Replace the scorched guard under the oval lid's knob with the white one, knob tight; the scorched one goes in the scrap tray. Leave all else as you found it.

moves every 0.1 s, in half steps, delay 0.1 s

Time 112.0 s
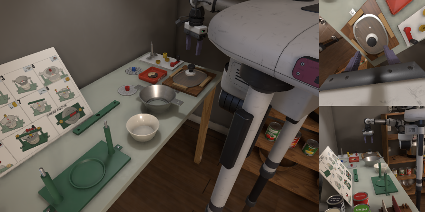C537 R542599490500600500447500585066e620554447

hold
hold
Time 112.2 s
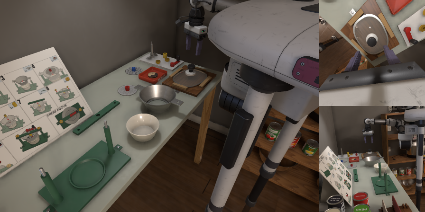C537 R542599490500600500447500585066e620554447

done
